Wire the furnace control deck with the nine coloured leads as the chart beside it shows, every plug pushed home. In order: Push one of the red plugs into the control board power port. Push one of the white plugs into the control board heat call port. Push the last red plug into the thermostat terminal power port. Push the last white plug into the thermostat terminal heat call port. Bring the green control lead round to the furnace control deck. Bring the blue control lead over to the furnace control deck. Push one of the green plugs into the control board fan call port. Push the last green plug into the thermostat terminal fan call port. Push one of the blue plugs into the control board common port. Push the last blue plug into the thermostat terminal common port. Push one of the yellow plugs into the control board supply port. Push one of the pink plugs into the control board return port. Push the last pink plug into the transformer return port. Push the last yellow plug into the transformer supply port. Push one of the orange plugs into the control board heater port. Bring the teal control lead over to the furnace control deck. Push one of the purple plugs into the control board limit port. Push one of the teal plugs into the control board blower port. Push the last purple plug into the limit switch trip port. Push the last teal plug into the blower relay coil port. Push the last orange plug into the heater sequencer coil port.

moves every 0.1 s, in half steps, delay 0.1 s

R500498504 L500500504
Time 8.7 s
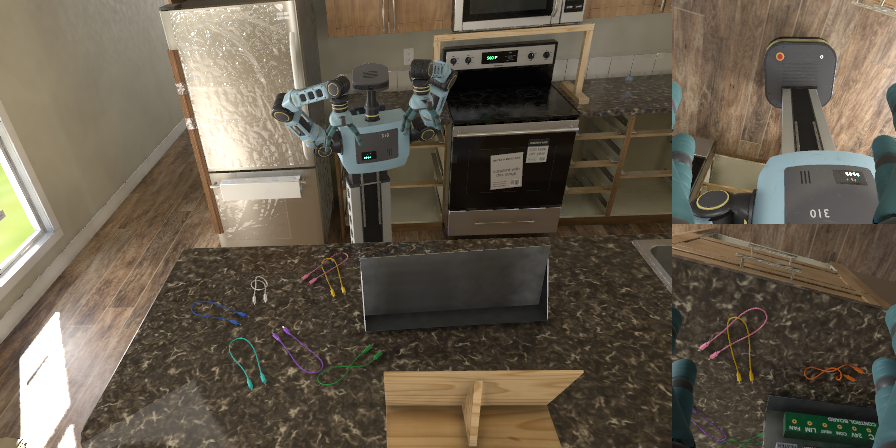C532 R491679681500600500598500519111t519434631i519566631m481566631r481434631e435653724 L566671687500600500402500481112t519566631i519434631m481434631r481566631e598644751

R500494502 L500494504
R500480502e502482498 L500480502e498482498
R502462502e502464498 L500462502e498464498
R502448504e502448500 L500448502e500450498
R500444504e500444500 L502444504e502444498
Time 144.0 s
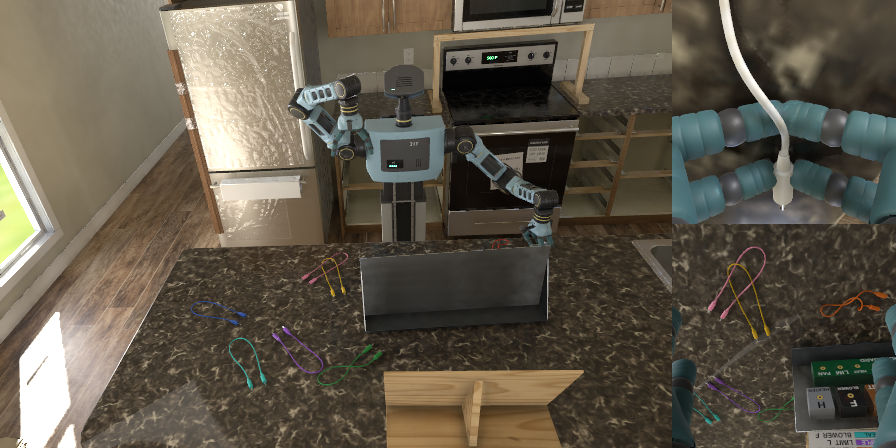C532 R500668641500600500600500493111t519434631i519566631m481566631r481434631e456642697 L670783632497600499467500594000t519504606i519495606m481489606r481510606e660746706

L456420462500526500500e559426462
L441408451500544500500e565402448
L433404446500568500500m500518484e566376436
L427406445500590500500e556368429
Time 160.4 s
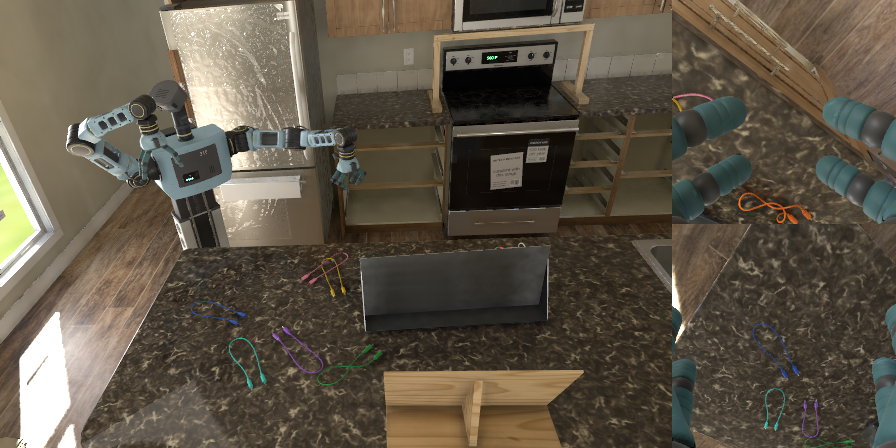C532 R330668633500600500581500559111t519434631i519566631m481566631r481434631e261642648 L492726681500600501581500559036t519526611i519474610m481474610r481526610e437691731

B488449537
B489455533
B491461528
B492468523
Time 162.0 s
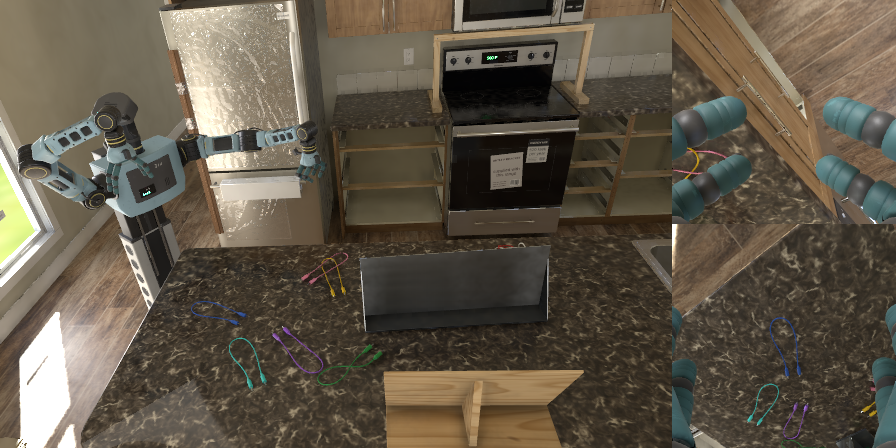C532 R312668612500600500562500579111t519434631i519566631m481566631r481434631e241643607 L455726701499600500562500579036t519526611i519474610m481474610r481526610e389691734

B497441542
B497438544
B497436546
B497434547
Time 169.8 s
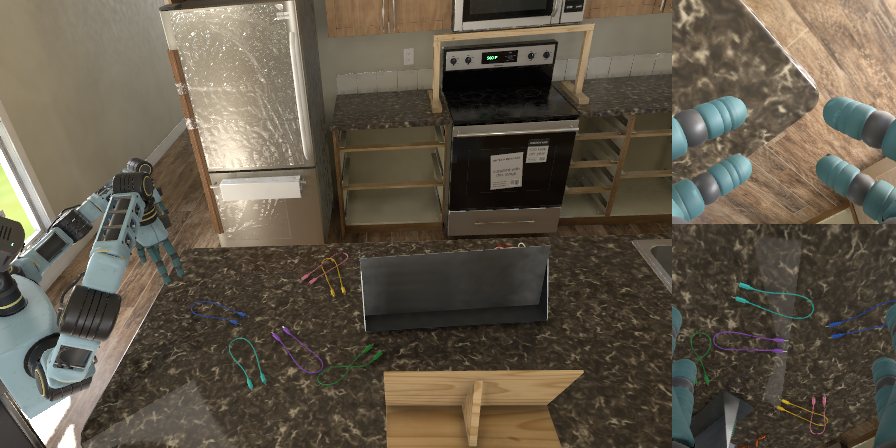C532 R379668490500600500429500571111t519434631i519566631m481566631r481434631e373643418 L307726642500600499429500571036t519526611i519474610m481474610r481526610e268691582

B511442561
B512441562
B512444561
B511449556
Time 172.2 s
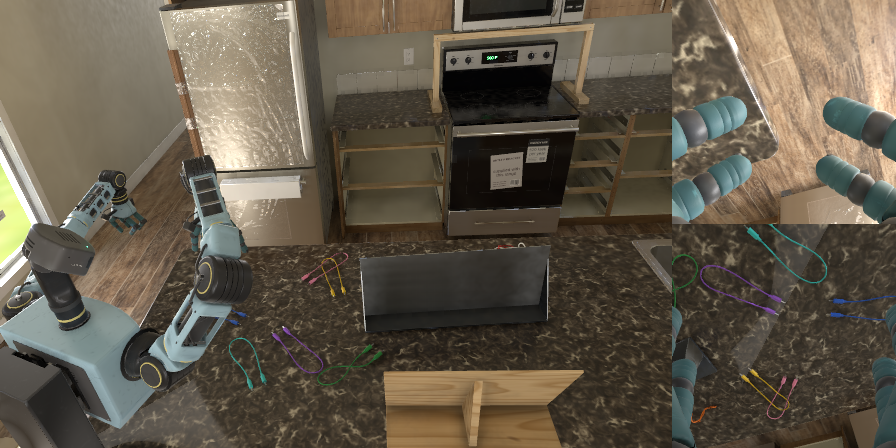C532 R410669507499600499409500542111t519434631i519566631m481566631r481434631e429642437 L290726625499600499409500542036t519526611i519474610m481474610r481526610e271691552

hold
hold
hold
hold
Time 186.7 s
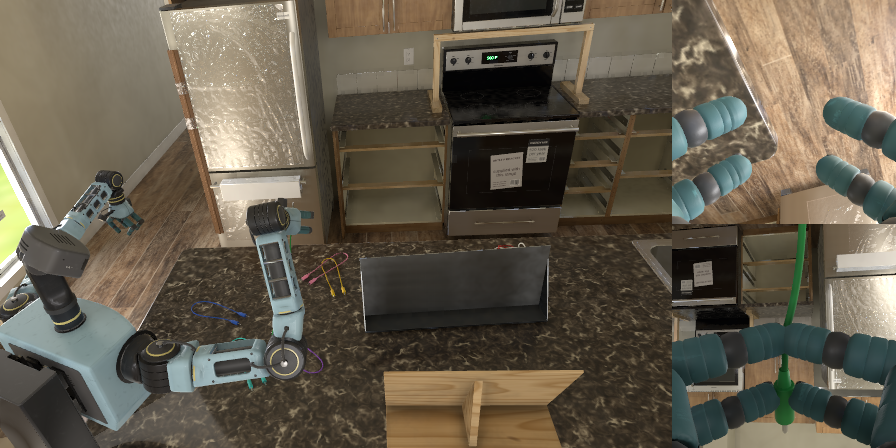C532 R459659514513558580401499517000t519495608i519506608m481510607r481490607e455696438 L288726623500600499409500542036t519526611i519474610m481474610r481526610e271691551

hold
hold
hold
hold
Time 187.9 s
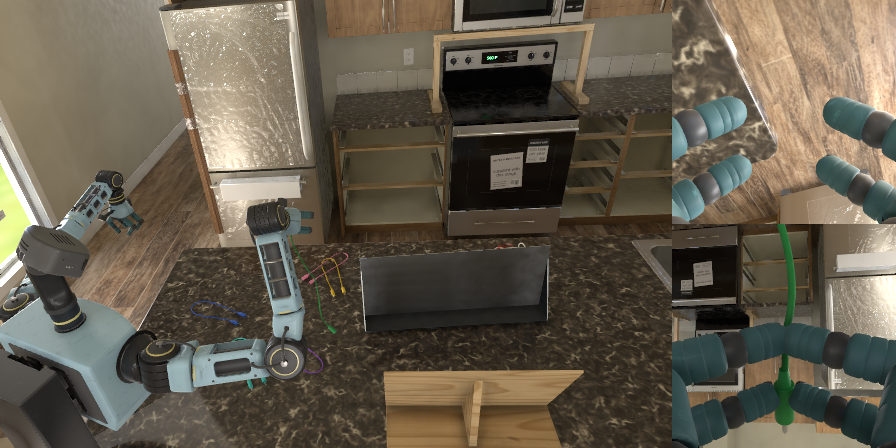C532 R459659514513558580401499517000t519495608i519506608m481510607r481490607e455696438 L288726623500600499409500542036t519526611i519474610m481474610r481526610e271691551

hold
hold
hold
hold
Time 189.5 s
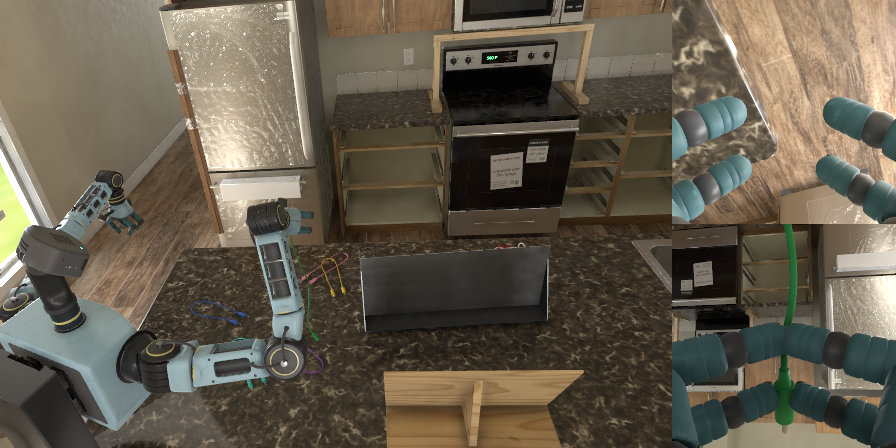C532 R459659514513558580401499517000t519495608i519506608m481510607r481490607e455696438 L288726623500600499409500542036t519526611i519474610m481474610r481526610e271691551

hold
hold
hold
hold
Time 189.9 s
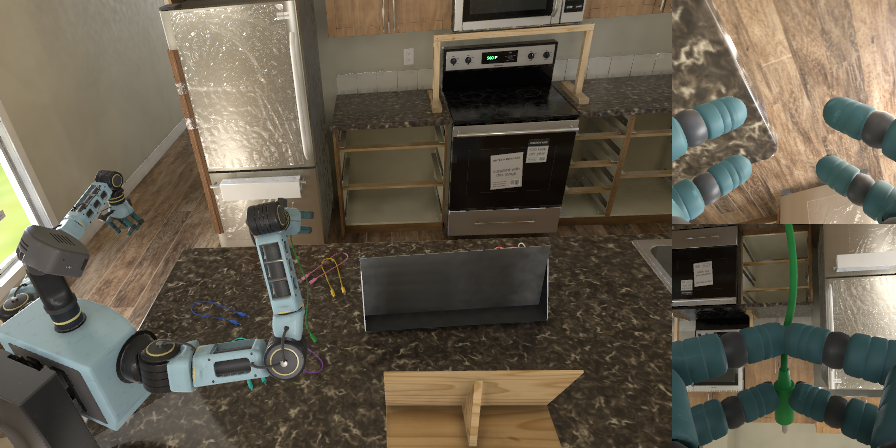C532 R459659514513558580401499517000t519495608i519506608m481510607r481490607e455696438 L288726623500600499409500542036t519526611i519474610m481474610r481526610e271691551

hold
hold
hold
hold
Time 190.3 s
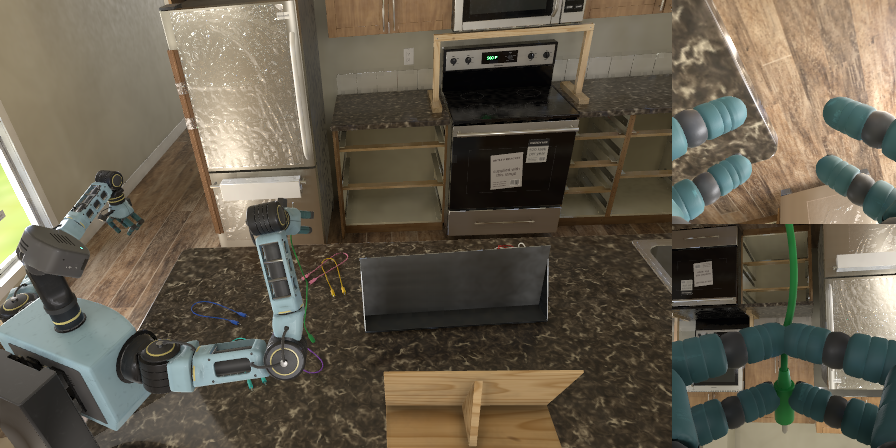C532 R459659514513558580401499517000t519495608i519506608m481510607r481490607e455696438 L288726623500600499409500542036t519526611i519474610m481474610r481526610e271691551

hold
hold
hold
hold
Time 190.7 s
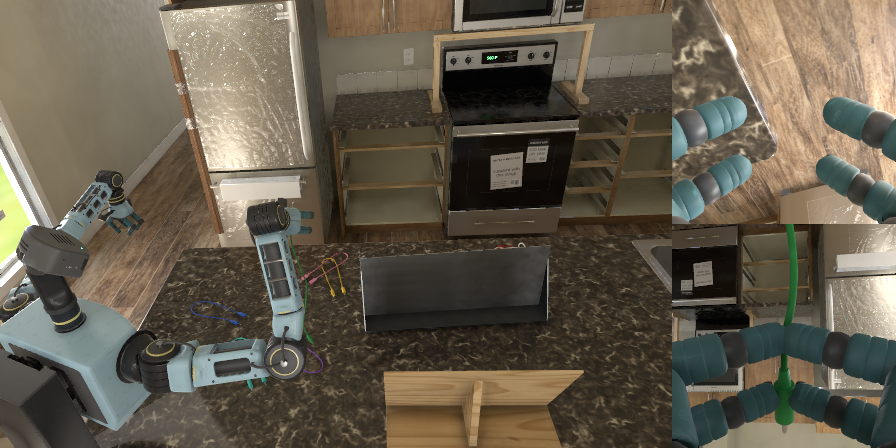C532 R459659514513558580401499517000t519495608i519506608m481510607r481490607e455696438 L288726623500600499409500542036t519526611i519474610m481474610r481526610e271691551

hold
hold
hold
hold
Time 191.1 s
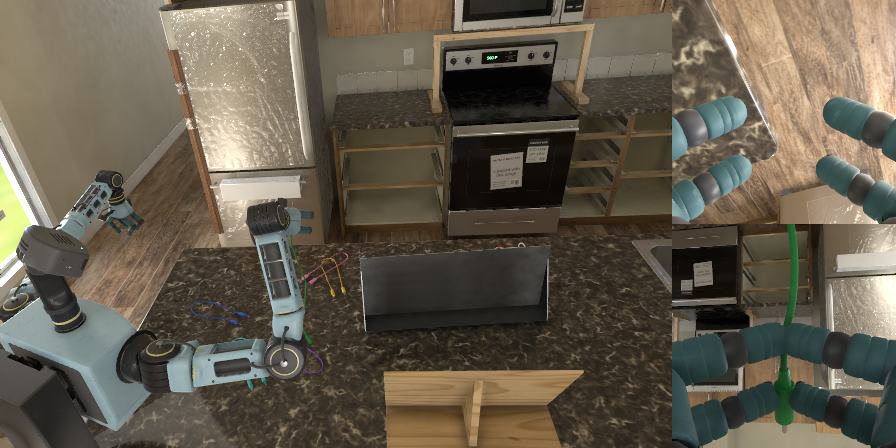C532 R459659514513558580401499517000t519495608i519506608m481510607r481490607e455696438 L288726623500600499409500542036t519526611i519474610m481474610r481526610e271691551

hold
Ri500480480
hold
Rt500513488i500480481m500488491r500514488
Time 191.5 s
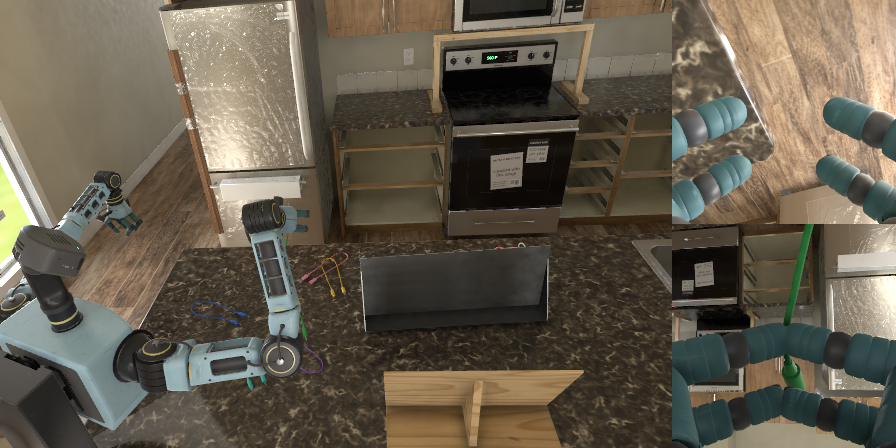C532 R458659514514558580402499517000t519496608i519506608m481504603r481494605e455696438 L287726624500600499409500542036t519526611i519474610m481474610r481526610e271691551

hold
hold
R489496500501500499500m500488490r500514487
hold
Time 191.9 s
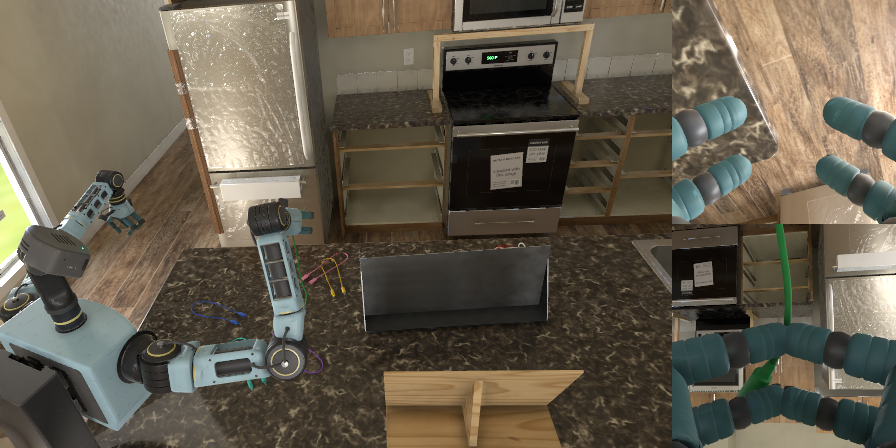C532 R459659514513558580401499517000t519496608i519506608m481504604r481495605e455696437 L288726623500600499409500542036t519526611i519474610m481474610r481526610e271691551

hold
hold
hold
R497498497
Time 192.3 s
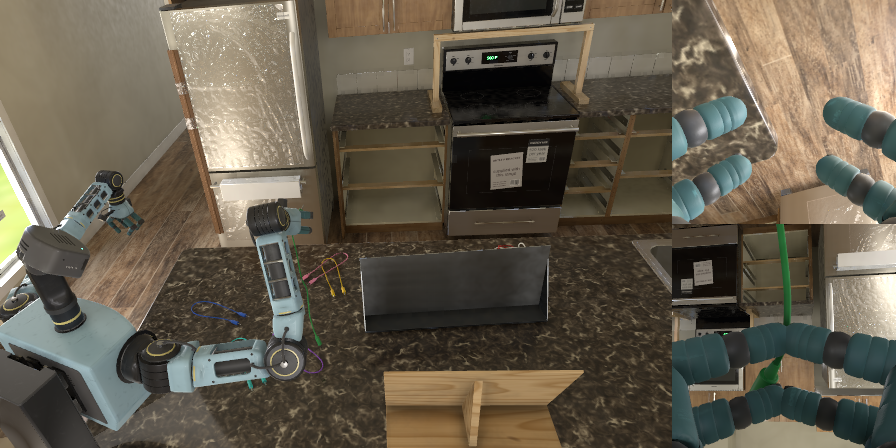C532 R460659514513558581401499517000t519496608i519506608m481504604r481495605e455696437 L289726623500600499409500542036t519526611i519474610m481474610r481526610e271691551

hold
hold
hold
hold
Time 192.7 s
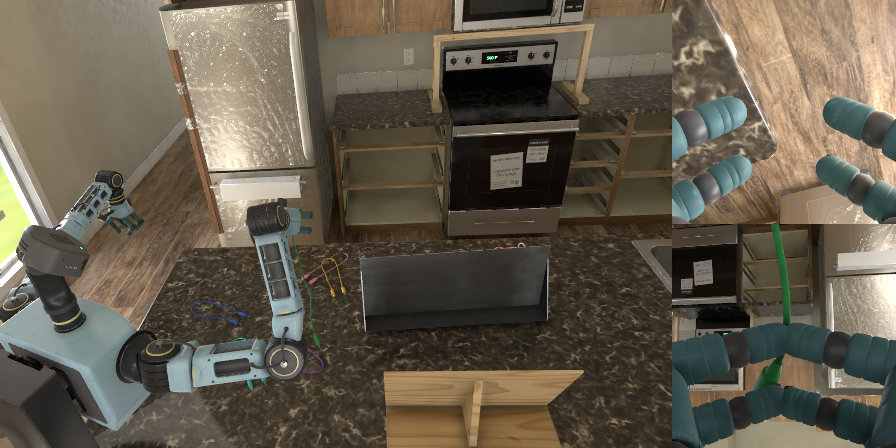C532 R459659514513558581401499517000t519496608i519506608m481504604r481495605e455696437 L288726623500600499409500542036t519526611i519474610m481474610r481526610e271691551

hold
hold
hold
hold
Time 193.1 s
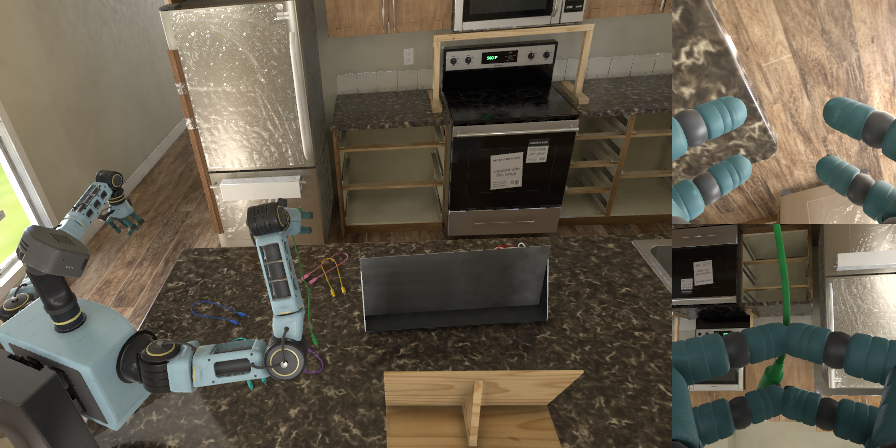C532 R459659514513558581401499517000t519496608i519506608m481504604r481495605e455696437 L288726623500600499409500542036t519526611i519474610m481474610r481526610e271691551

hold
hold
hold
hold
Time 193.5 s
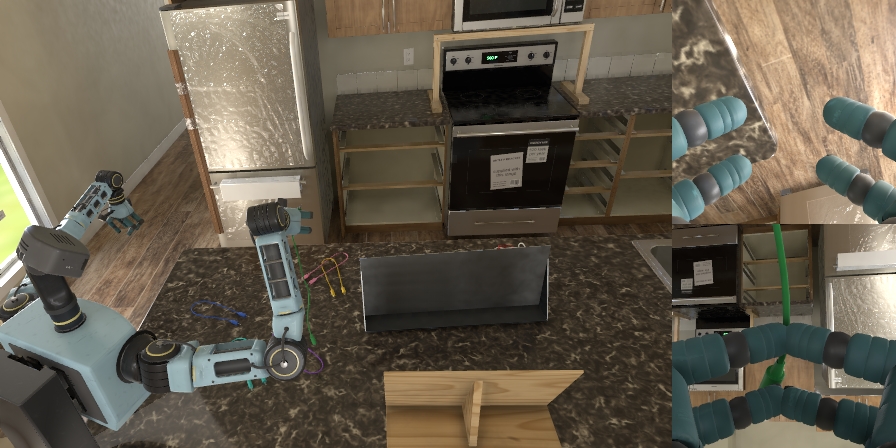C532 R459659514513558581401499517000t519496608i519506608m481504604r481495605e455696437 L288726623500600499409500542036t519526611i519474610m481474610r481526610e271691551

hold
hold
hold
hold
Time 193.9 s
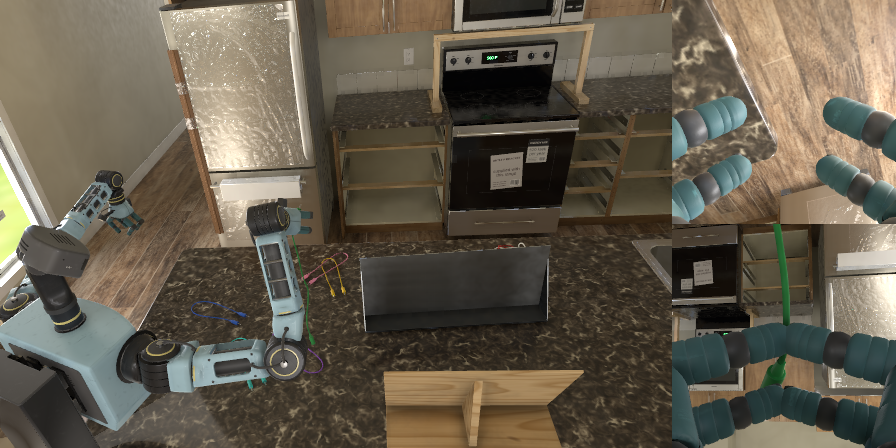C532 R459659514513558581401499517000t519496608i519506608m481504604r481495605e455696437 L288726623500600499409500542036t519526611i519474610m481474610r481526610e271691551

hold
hold
hold
hold
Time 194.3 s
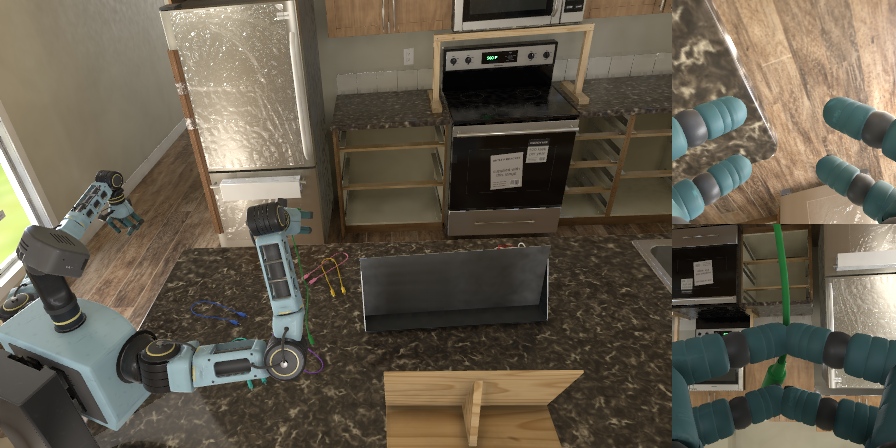C532 R459659514513558581401499517000t519496608i519506608m481504604r481495605e455696437 L288726623500600499409500542036t519526611i519474610m481474610r481526610e271691551

hold
hold
hold
hold
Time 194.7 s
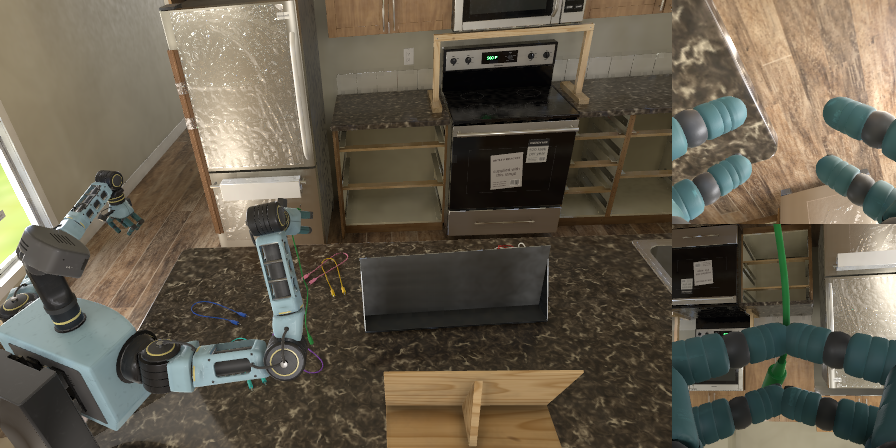C532 R459659514513558581401499517000t519496608i519506608m481504604r481495605e455696437 L288726623500600499409500542036t519526611i519474610m481474610r481526610e271691551

hold
hold
L510504487500506500500
L524510476500514500500
L548522458500526500500
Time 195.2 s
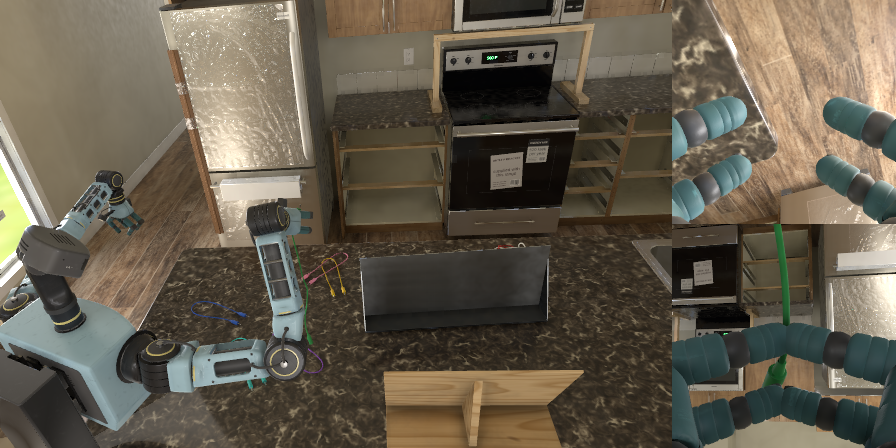C532 R459659514513558581401499517000t519496608i519506608m481504604r481495605e455696437 L289726623500600499409500543036t519526611i519474610m481474610r481526610e271691551

L570530440500538500500
L590538423499548499500
L604544412497556500500
L614548407497560500500
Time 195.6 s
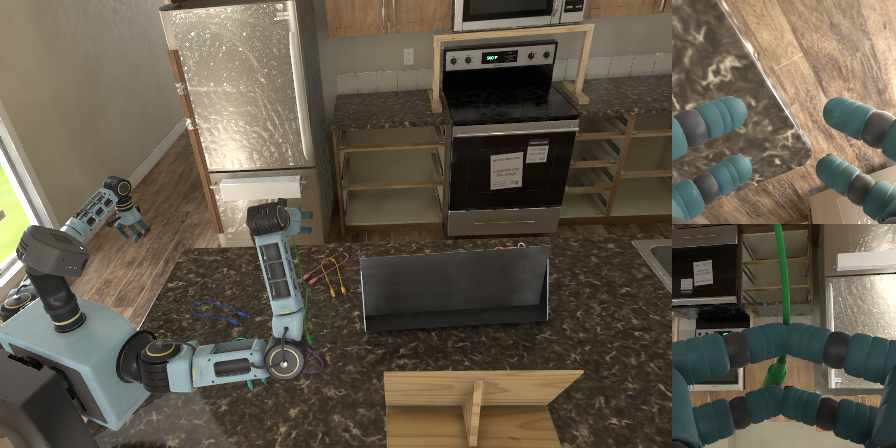C532 R459659514513558581401499517000t519496608i519506608m481504604r481495605e455696437 L299730616499600500418499558036t519526611i519474610m481474610r481526610e265698551

L618548406497562500500e508528500
L619550405496562499500e516516502
L619550405496562499500
L621550406496562499500
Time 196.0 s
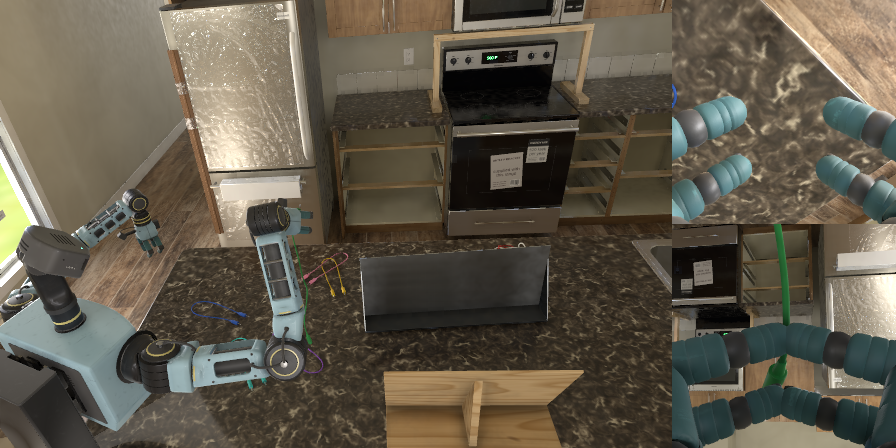C532 R459659514513558581401499517000t519496608i519506608m481504604r481495605e455696437 L317738602498600500442498581036t519526611i519474610m481474610r481526610e264703550

L621550406497564500500
L622550407497564500500
L622550407497562500500
L624550409499562499500
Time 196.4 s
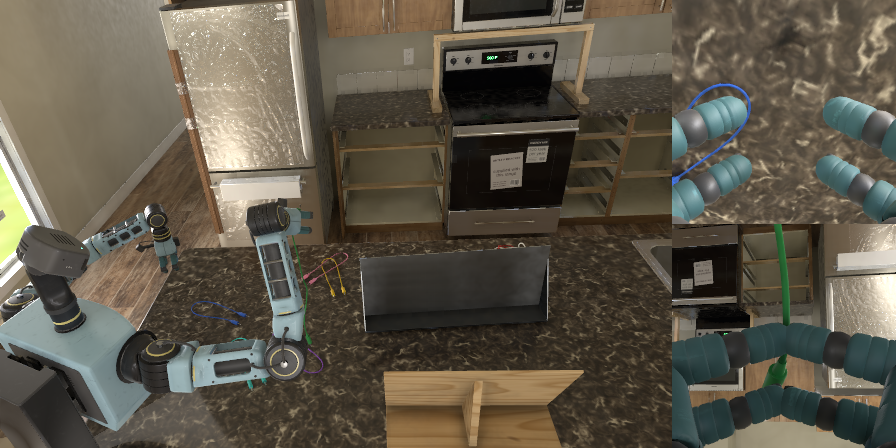C532 R459659514513558581401499517000t519496608i519506608m481504604r481495605e455696437 L336746587497600500473499596036t519526611i519474610m481474610r481526610e272707551

L624548409499562499500
L624548409499562499500e595514491
L624548412500562500500
L622552413501560499500
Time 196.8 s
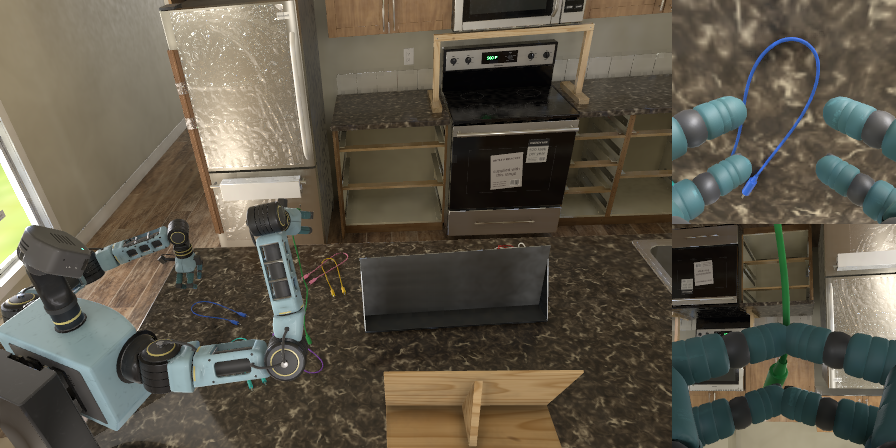C532 R460659514514558581401499517000t519496608i519506608m481504604r481495605e455696437 L357754573496600500507500600036t519526611i519474610m481474610r481526610e286711550

L617556416501558499500
L599562427501550499500
L580566441501540499500
L551562461500526497500
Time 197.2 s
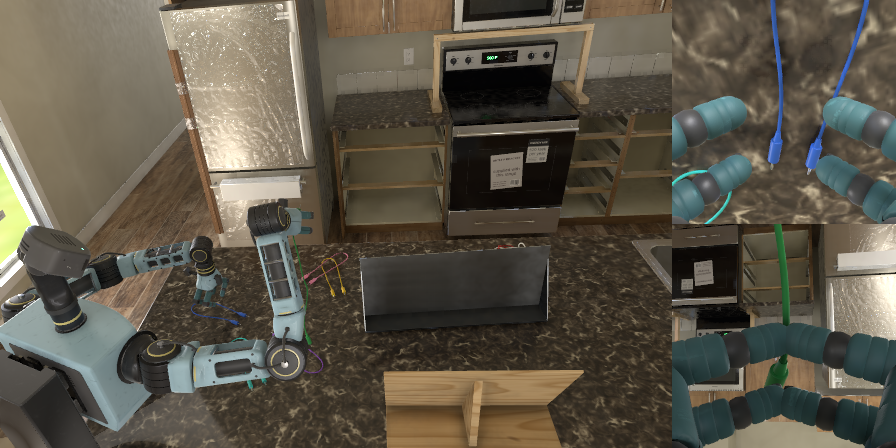C532 R460659514514558581401499517000t519496608i519506608m481504604r481495605e455696437 L376763560496600501538500592036t519526611i519474610m481474610r481526610e302713546

L528554478500514497500
L510536490
hold
hold
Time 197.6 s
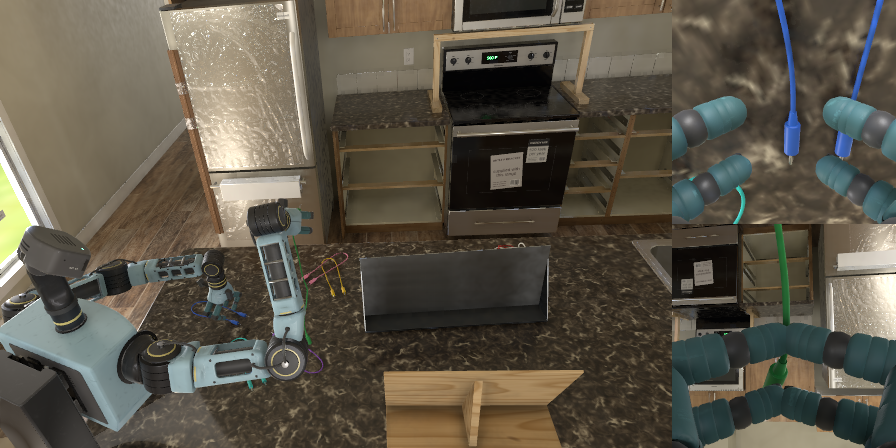C532 R460659514513558581401499517000t519496608i519506608m481504604r481495605e455696438 L383772555496600501549501587036t519526611i519474610m481474610r481526610e309716543

hold
hold
hold
L497498500
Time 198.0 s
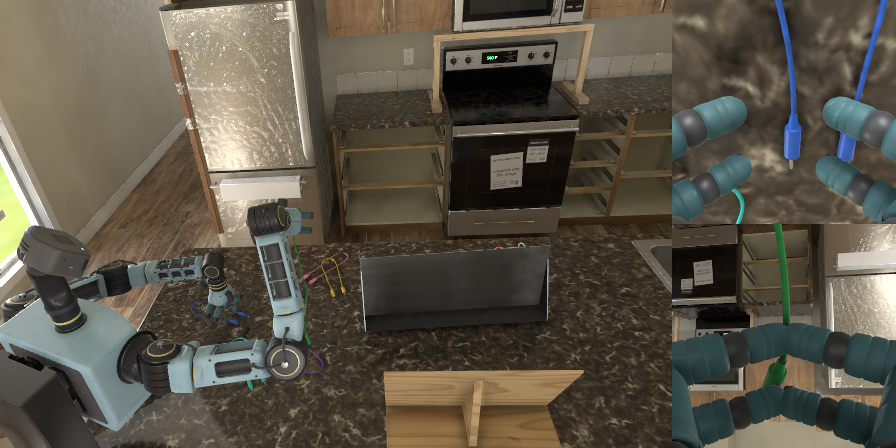C532 R460659514513558581401499517000t519496608i519506608m481504604r481495605e455696438 L383773555497600502549500587036t519526611i519474610m481474610r481526610e308717542

L500508500t500497499i500503499m500504499r500497499
L503528503
L506544503500502500500i500503499r500497499
L508552503t500498499i500504499m500505499r500497499
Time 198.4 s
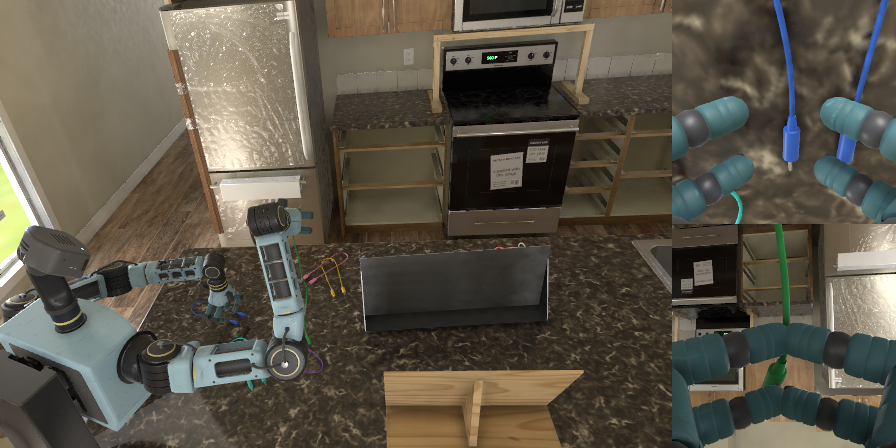C532 R460659514513558581401499517000t519496608i519506608m481504604r481495605e455696438 L383774555497600502549500587032t519524610i519476610m481476610r481524610e309717542

L506548503t500494499i500506499m500506499r500494499
L501540501
L499526501t500495500i500505500m500505500r500495500
Lt500495500i500505500m500505500r500495500
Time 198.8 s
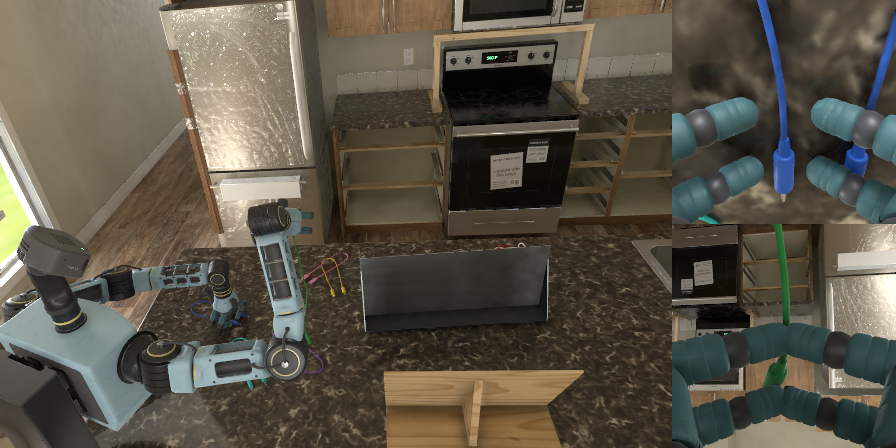C532 R460659514513558581401499517000t519496608i519506608m481504604r481495605e455696438 L385782556497600501549501587022t519519609i519481609m481482609r481520609e311720540

L496512499t500495500i500505500
Lt500495500i500505500m500504501r500496501
Lt500496501i500504501m500503502r500497502
Lt500496501i500504501m500503502r500497502
